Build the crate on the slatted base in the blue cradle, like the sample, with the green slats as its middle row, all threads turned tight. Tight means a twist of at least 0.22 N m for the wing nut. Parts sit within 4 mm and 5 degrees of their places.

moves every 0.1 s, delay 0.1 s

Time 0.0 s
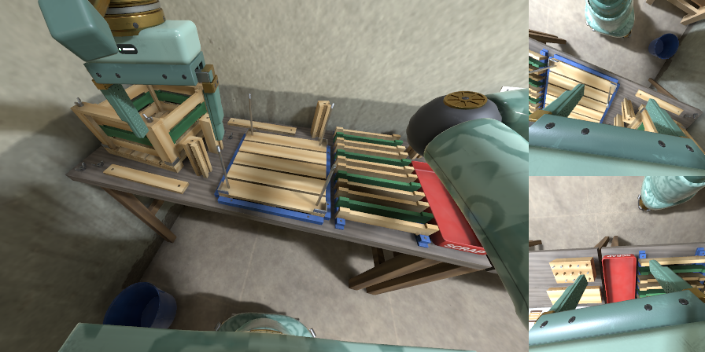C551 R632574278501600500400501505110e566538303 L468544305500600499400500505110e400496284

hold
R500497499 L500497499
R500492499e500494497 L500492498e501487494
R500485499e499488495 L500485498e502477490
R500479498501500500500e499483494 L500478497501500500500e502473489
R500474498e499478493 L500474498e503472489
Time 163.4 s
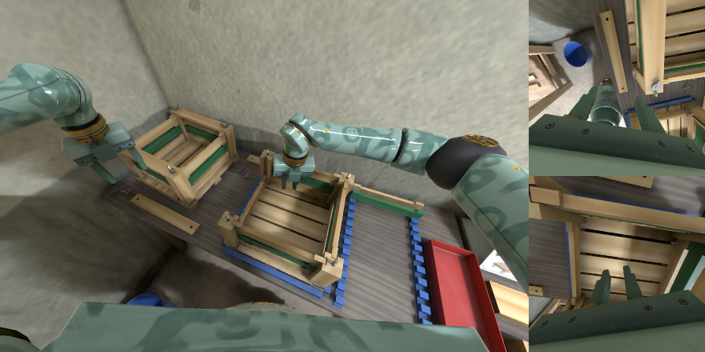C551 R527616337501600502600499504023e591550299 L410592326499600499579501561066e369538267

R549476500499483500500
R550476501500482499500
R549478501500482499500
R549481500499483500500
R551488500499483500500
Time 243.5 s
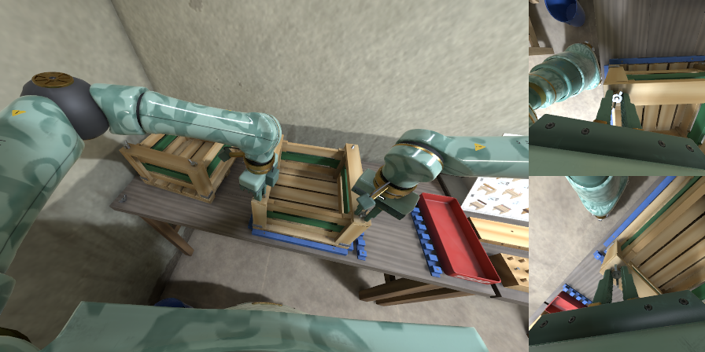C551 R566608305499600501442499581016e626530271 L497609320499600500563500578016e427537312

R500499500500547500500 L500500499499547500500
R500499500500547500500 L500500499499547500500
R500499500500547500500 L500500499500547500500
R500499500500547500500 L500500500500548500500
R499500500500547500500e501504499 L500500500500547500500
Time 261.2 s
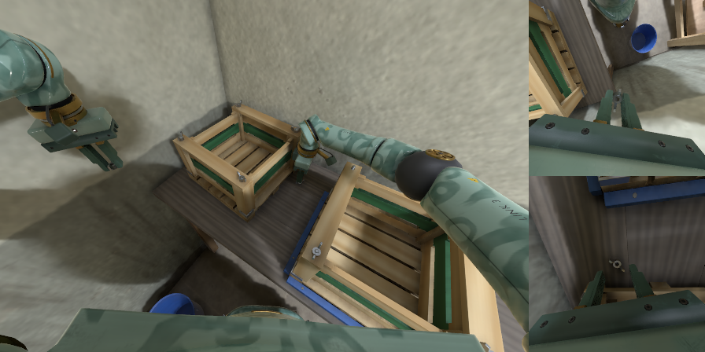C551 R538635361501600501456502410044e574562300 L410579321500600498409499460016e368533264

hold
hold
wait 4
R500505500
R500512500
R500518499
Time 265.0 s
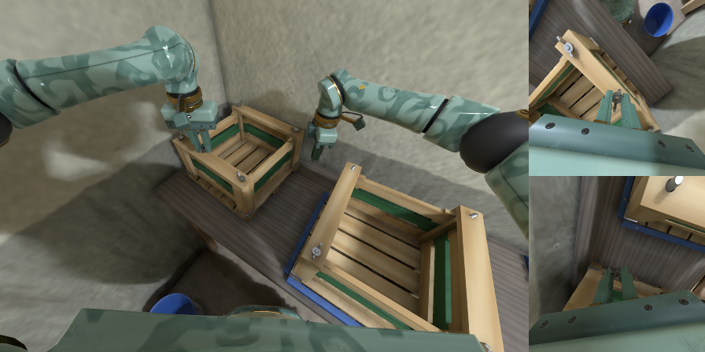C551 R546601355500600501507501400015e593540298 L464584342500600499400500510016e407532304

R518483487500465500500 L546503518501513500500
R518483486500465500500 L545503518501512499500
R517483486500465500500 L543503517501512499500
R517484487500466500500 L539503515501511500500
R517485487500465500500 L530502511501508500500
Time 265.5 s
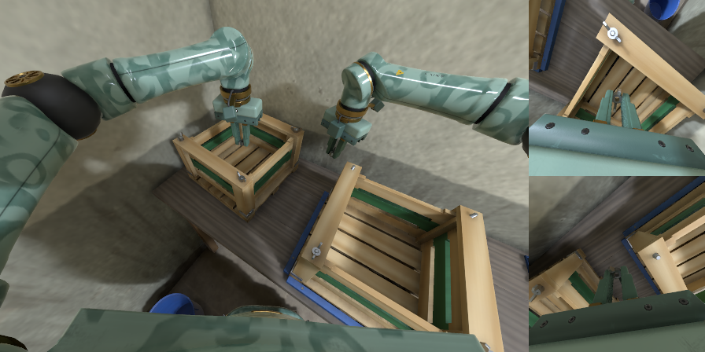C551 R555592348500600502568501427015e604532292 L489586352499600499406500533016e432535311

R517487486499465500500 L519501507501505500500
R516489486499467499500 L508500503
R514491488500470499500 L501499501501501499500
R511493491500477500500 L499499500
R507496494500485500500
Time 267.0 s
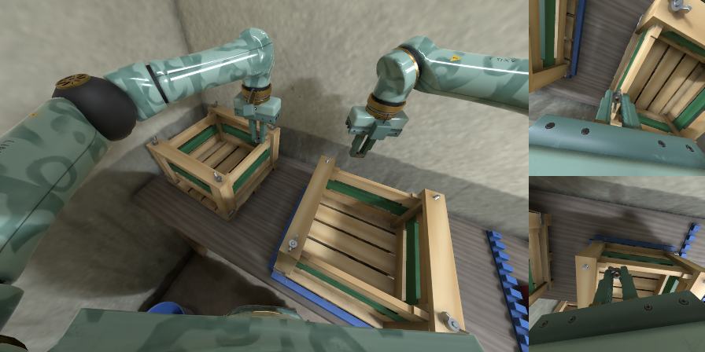C551 R565586340500600501599500489015e612526284 L496587355499600500408500540016e438536312

B489472436
B490474440
B493478451
B495484465
B497492482
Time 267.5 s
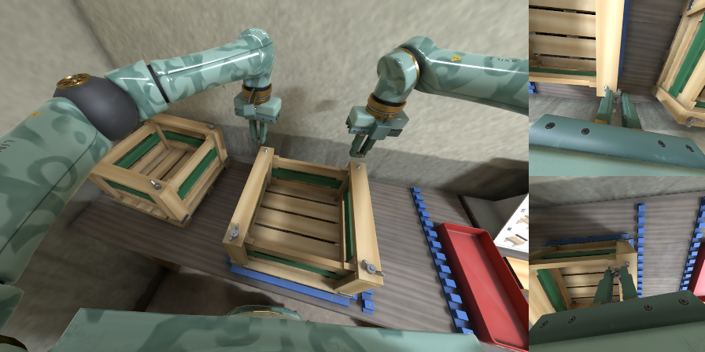C551 R565586340499600501599501489015e611526285 L496587355499600500408499539016e437536312

hold
hold
hold
hold
hold
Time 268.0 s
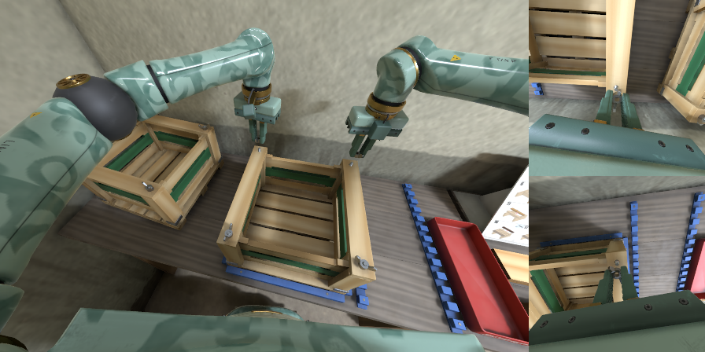C551 R565585340500600501599500489015e612526285 L496587355500600500408500539016e438536312

L500499499
hold
hold
hold
R500504500 L500504500
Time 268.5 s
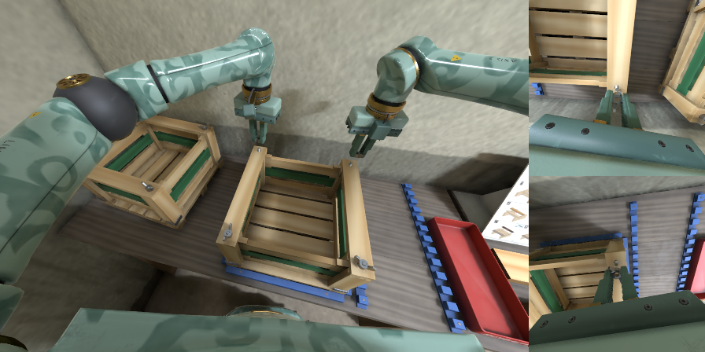C551 R565585340500600501599500489015e612526285 L496587355499600500408499539016e438536312

R499509500 L499510500
R498512500 L499512500
R499510501500499500500 L499510500
R500505500 L499506500
L499502500500499500500
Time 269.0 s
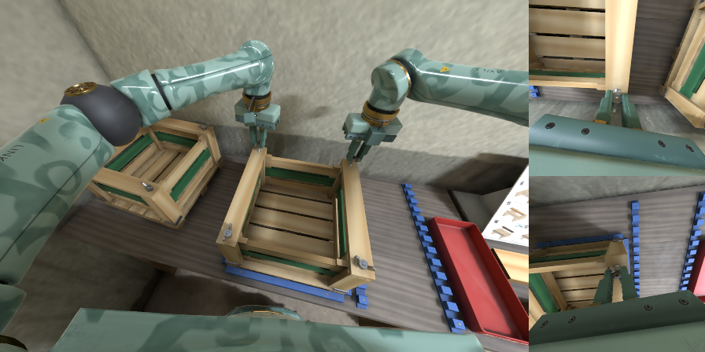C551 R565590340500600501600500490015e612529285 L496592355499600500408499540016e438539312

hold
L500499499
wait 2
R500504500 L500503499
R500508500 L501507499
R500509499 L501509500
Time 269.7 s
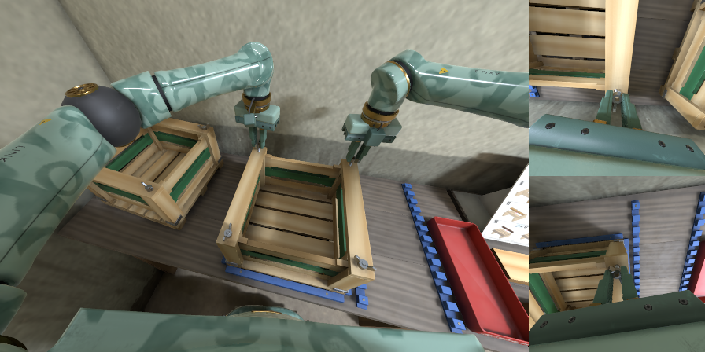C551 R565592340500600501600500490015e612530286 L496593355499600500408500539016e438540312

R500508499 L500508500
R500506499 L500506499
hold
R500502499499500499500
hold
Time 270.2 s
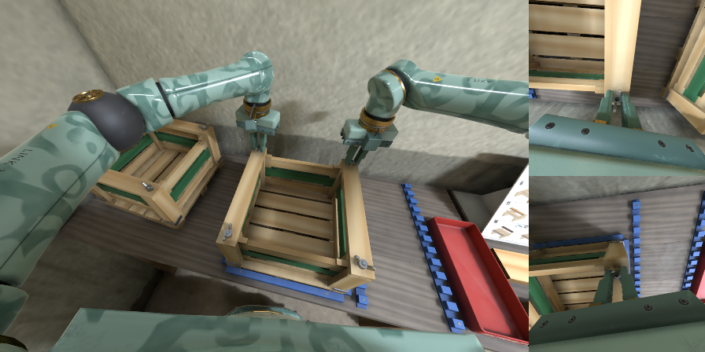C551 R565594340500600501600500490015e612531286 L496596355499600500408499539016e438541312

R500502499500500500500
hold
R500502499500504500500 L500501499500504500500
R500502499500521500500 L500501499500521501500
R500502499500539500500 L500501499500540501500
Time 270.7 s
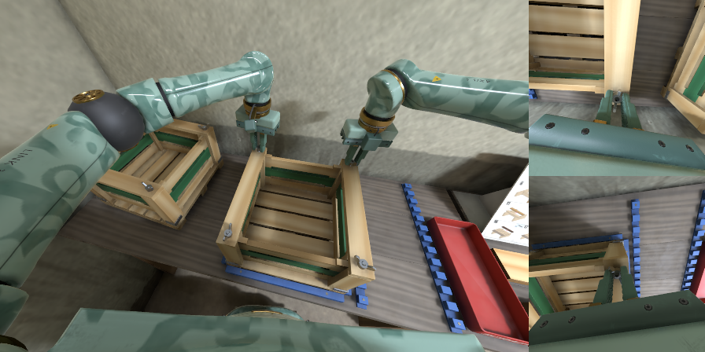C551 R565594340501600501599500484015e612531286 L496596355499600500411499545016e438542312

R500502499500548500500 L500501499500548500500
R500502499500550500500 L500501499499549500500
R500502499500550500500 L500501499499550501500
R500501499500550500500 L500501499500550500500
R500501499500550500500 L500501499500550500500
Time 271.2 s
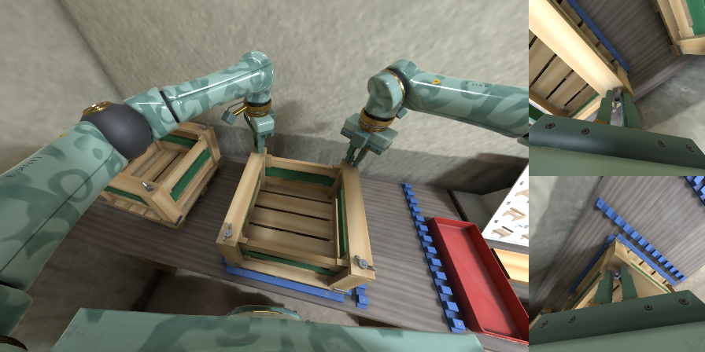C551 R565594340500600501548501413015e612535286 L496596355499600500479500598016e439547311

R500501499500551500500 L500501499500551500500
R500501499500550500500 L500501499500550500500
R500501499500549500500 L500501499500550500500
R500501499500551500500 L500501499500551500500
R500501499500547500500 L500500499500546500500
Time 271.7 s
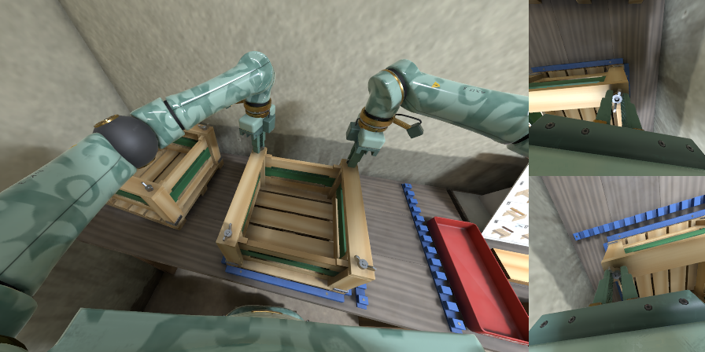C551 R565594340500600501457501410015e613540286 L496596355499600500568500573016e441552310

R500499499499529500500 L500499499500529500500
R500497499 L500497499500510500500
R500496499500502500500
hold
hold
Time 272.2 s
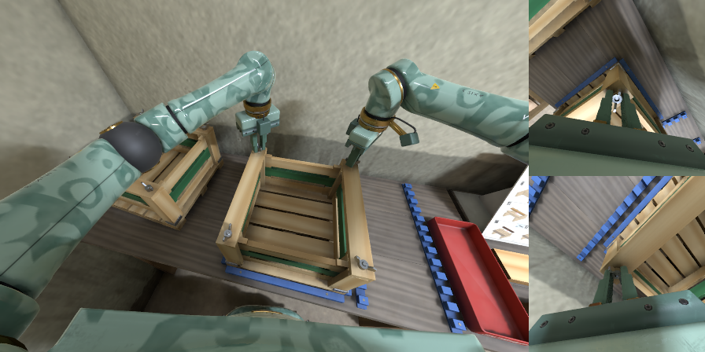C551 R565594340500600500428500430015e612541285 L496596355499600500589501546016e441553310

R499496499500500500529 L500497499500500500528
hold
R500497499
hold
R501499500 L501498500
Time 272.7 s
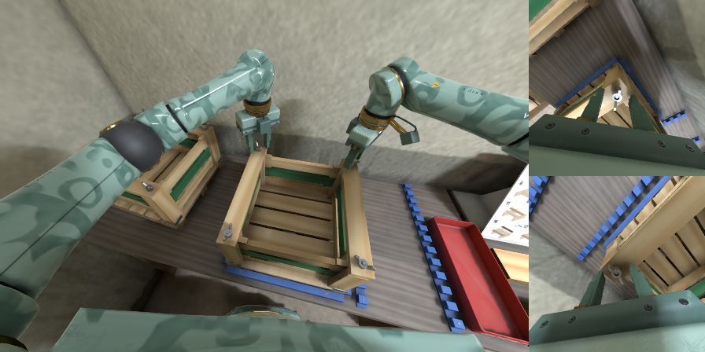C551 R565593340500600500428500430044e612541286 L496595355499600500589501545044e441553310

R502495502501500500500 L503493501
R500494508501496501500 L502492508500497500500
R494497518500490501500 L500496520500491500500
R492500523500485500500 L500499525500486500500
R495500521501484500500 L502501521500485500500
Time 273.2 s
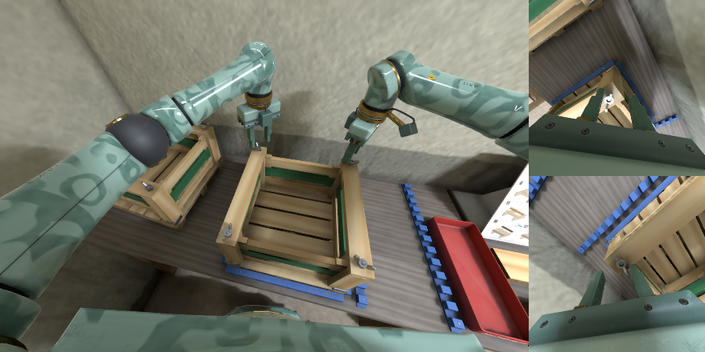C551 R564592347499600500439500421044e608539289 L497593362499600499583501556044e448549310

R501499514501484500500 L507500512501485500500
R508499508501483500500 L511499504501485500500
R513500503501483500500 L514499498501485500500
R517500497501484500500 L515499492500486500500
R516500492500484500500 L514499486500486500500
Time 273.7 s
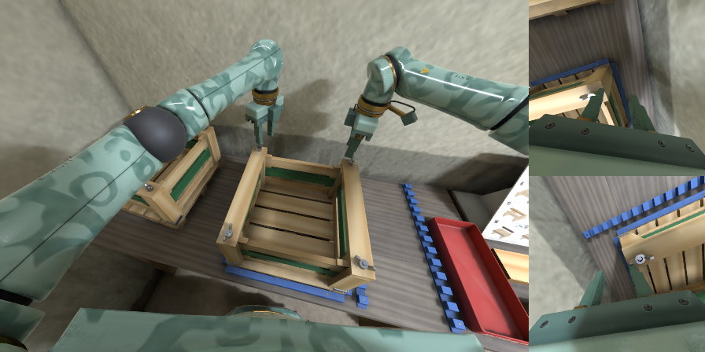C551 R568592351499600501467501406044e608537289 L502593364499600500564501577044e456546309

R516499488500484499500 L512499482500485500500
R511499486500484499500 L506499483500485500500
R503500486500483500500 L498500486500485500500
R494500487500483500500 L490500490500486500500
R487499488500483500500 L484500494499486500500
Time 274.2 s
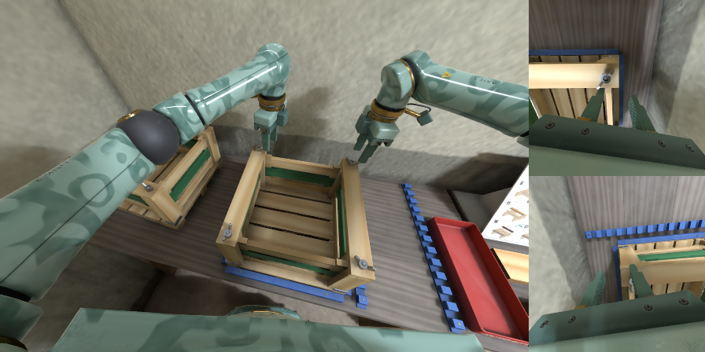C551 R571592345500600501498501400043e613536285 L503593357499600500540500592044e449548310

R480499490500484500500 L479499499499485500500
R475499494500484500500 L475499504500485500500
R473499498499483500500 L474499509500485500500
R473499502499484500500 L476499512500486500500
R479499505500484500500 L483499514500486500500
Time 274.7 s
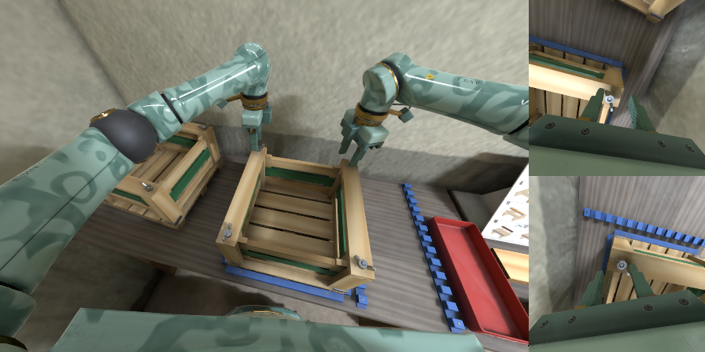C551 R559592343500600501529501404044e608535289 L492593360500600500513500599044e440548311

R486500508501484500500 L491500514500486500500
R494500510501483501500 L500500512500485500500
R502500512500484501500 L508499510500485500500
R510500512500484500500 L515499506501486501500
R516500510501484500500 L520500502501486501500
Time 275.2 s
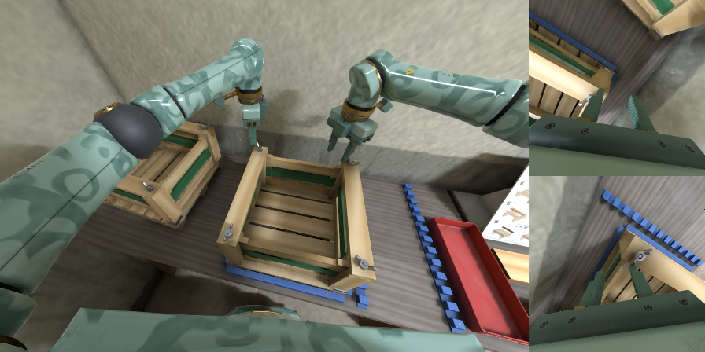C551 R557592348499600501558501418044e604534292 L492593366499600500485500599044e447545311

R518499506501484500500 L521500498500485500500
R518499503500484500500 L519500494500485499500
R514500497500483500500 L513500491501486499500
R509500491501483499500 L505499487500486500500
R504500485501483499500 L497499484500485500500
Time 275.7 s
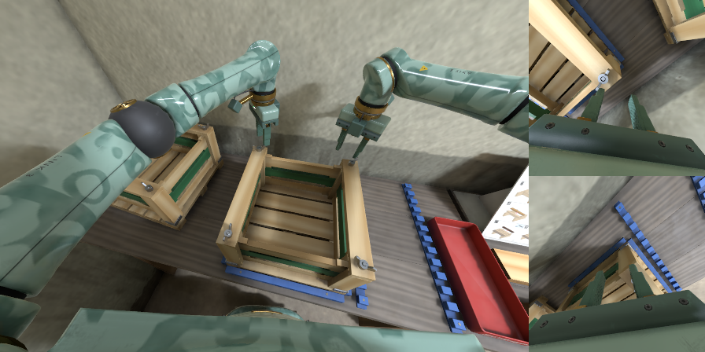C551 R565592348500600501580501441043e608533289 L500593362499600500458500591043e450544311

R499499480500484500500 L490499483500485500500
R492499477500484500500 L483499484500486500500
R487499475500484500500 L477499486499486500500
R484499477499484500500 L475499489499485500500
R483499483499484500500 L477499493500485500500
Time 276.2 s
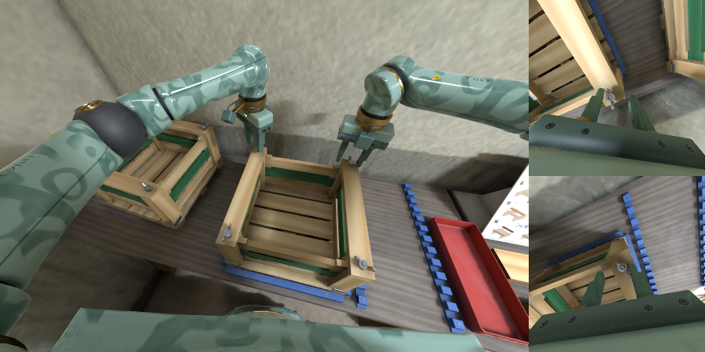C551 R560592337500600502595501468044e612532286 L490593355499600500434499575044e434545311

R484500490500483500500 L482499500500486500500
R487500498500483500500 L487500507499486500500
R490500505500483500500 L493500511499485500500
R493499512500484500500 L501500514500485500500
R498499517500484500500 L508499515500486500500
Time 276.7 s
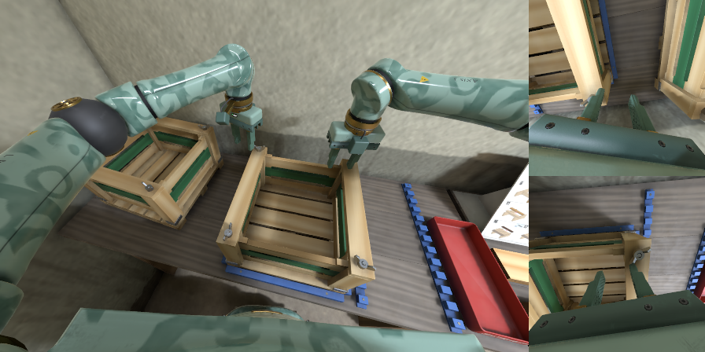C551 R554592337500600501600500500044e608531289 L485593359500600499416500554044e432543311

R503500519500484500500 L513499515500486500500
R505500517500484500500 L514500512501485500500
R508500512500484500500 L515501506501485500500
R512499505501483500500 L513500497501486500500
R514499497501483501500 L511499489501486500500
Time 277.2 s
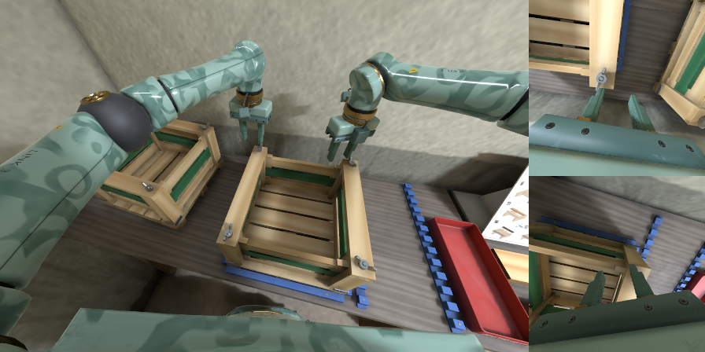C551 R557592344500600501595500531043e605529291 L492594363499600500404499528043e442541312

R515500490501484500500 L508499483500485500500
R515500483500484500500 L503499478500485500500
R514500477500484500500 L498499475500486500500
R511500474500484500500 L494499474500486499500
R506500475500484499500 L491499477499486500500
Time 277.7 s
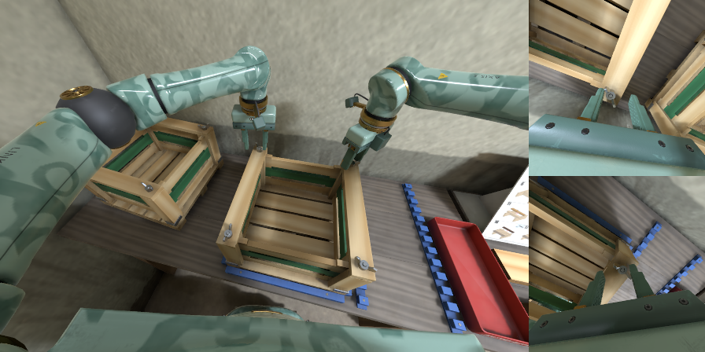C551 R565593335499600502580500560044e615528283 L493594351499600501400499500044e432539311

R501499480499484499500 L488499483499486500500
R496500486499484500500 L487500491499485500500
R490500491500484500500 L487499500499485500500
R487499498500484500500 L488499508500486500500
R485499505500483500500 L490499515500486500500
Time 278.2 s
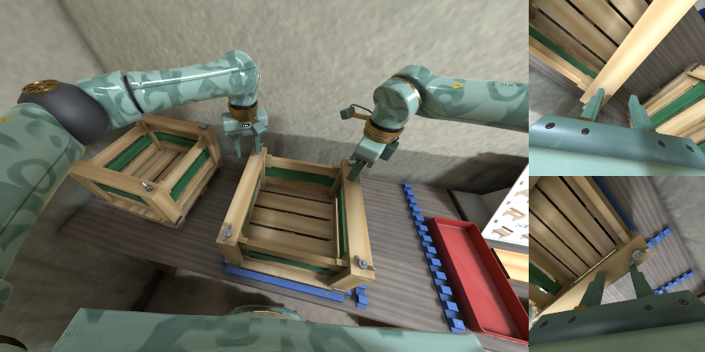C551 R562593329500600501558499581044e616527282 L487593348499600500404499473044e425537311

R485500511500483500500 L494500519500485500500
R486500514500483500500 L498500520500485500500
R491499514500484500500 L503500516500485500500
R499499513500484500500 L508500511501485500500
R507499511500483501500 L513499504501486500500
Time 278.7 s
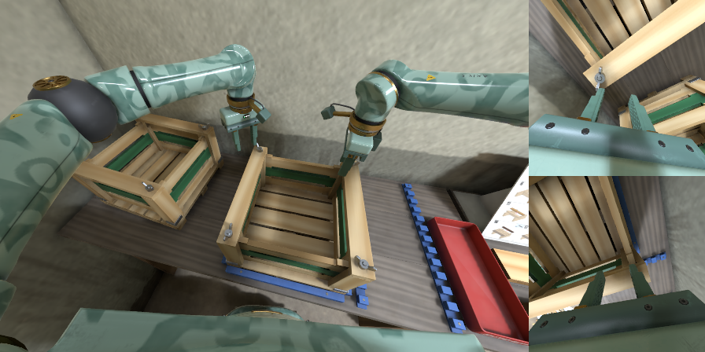C551 R557593336500600501529499596043e609526287 L487594357499600499415499447044e432536311

R515500508501483501500 L517499497501486500500
R521500504501484500500 L518500489500485500500
R525500499500484500500 L519500482500485500500
R525500494500484500500 L516500479500486500500e502496500
R521500490500484499500 L510499479500486500500e497498500
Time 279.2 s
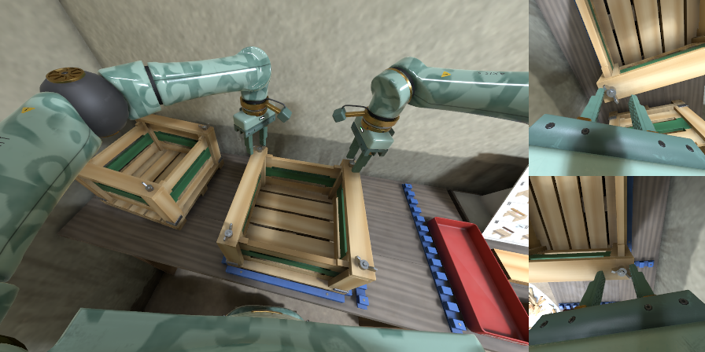C551 R567593337499600501497499600044e614526282 L496594351499600500434499425044e436533311

R513500491500488499500e508495491 L504499484500489500500e494497499
R505499496500495500500 L500499492
R494499503 L498499505
R483499512 L497500521
R481499515 L497500524
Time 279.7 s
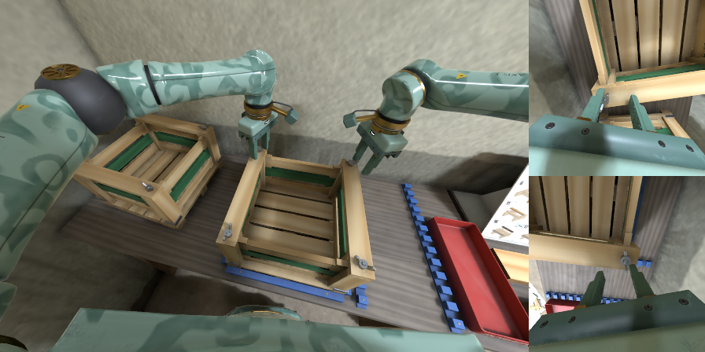C551 R567593338499600501486499599044e613524284 L496593352499600500441499419044e437533312

R490500508
R497499501 L499499502
hold
hold
R500504500 L500505500
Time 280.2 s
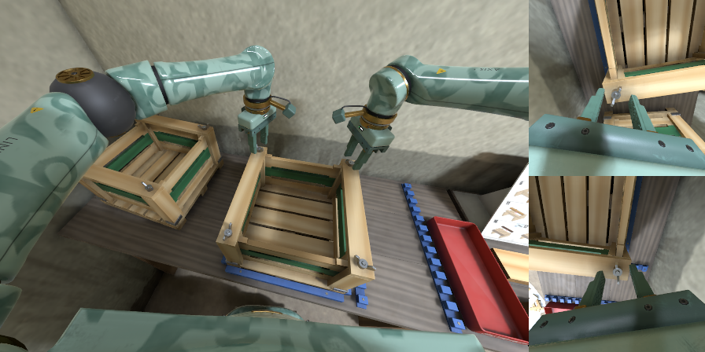C551 R565593340499600501487499599044e611524286 L496593355499600500441499419044e438534312

R501508499 L501509500
R501505499 L501506499
hold
hold
R500500499500500500460 L499500500500500500460
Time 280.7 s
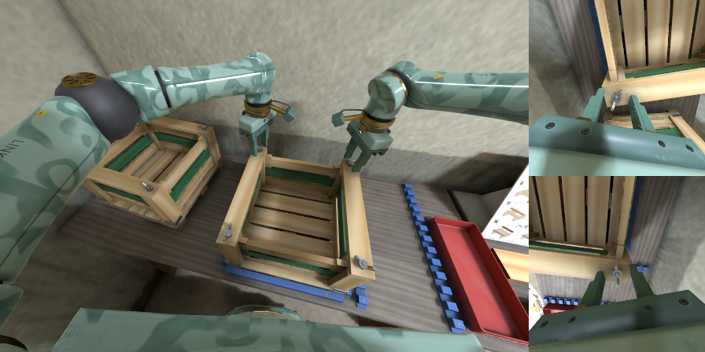C551 R565595340499600501487499599044e611525286 L496596355499600500441499419044e439535312

R500500499500500500460 L500500500500500500460
R500499499500500500460 L500499500500500500476
R499499499500500500484 L500499499
R499499499500503500500 L500499499500503500500
R500499499500520500500 L500499499500520500500
